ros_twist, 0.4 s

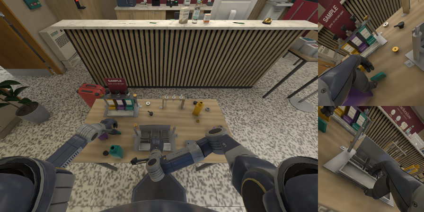R 322 30 28, 18 -1 -98, 98 0 18, 39, tips 15 18 125, 23 72 126, 6 73 126, -10 42 56, -22 42 51. L 419 302 65, 0 0 -100, -100 4 0, 32, tips 15 -23 124, 23 -70 125, 6 -70 125, -10 -40 66, -22 -39 60. Base. Head 0 52. Camera 108 2 725, 61 0 -79, 0 -100 0

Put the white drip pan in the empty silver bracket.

right_twist: {linear: {x: 0.001, y: 0.000, z: 0.048}, angular: {x: 0.01, y: 0.23, z: 0.00}}
right_gripper: {position: 0.053}
right_thumb: {thumb_x: 0.000, thumb_y: -0.016, thumb_z: 0.000}
right_index: {index_x: 0.000, index_y: 0.022, index_z: 0.001}
right_middle: {middle_x: 0.000, middle_y: 0.022, middle_z: 0.001}
right_ring: {ring_x: 0.001, ring_y: -0.004, ring_z: 0.005}
right_little: {little_x: 0.000, little_y: -0.004, little_z: 0.008}
left_twist: {linear: {x: 0.000, y: 0.000, z: 0.000}, angular: {x: 0.00, y: 0.00, z: 0.00}}
left_gripper: {position: 0.032}
left_thumb: {thumb_x: 0.000, thumb_y: 0.000, thumb_z: 0.000}
left_index: {index_x: 0.000, index_y: 0.000, index_z: 0.000}
left_middle: {middle_x: 0.000, middle_y: 0.000, middle_z: 0.000}
left_ring: {ring_x: 0.000, ring_y: 0.000, ring_z: 0.000}
left_little: {little_x: 0.000, little_y: 0.000, little_z: 0.000}
cmd_vel: {linear: {x: 0.000, y: 0.000}, angular: {z: 0.000}}
head: {pan: 0.00, tilt: 0.00}
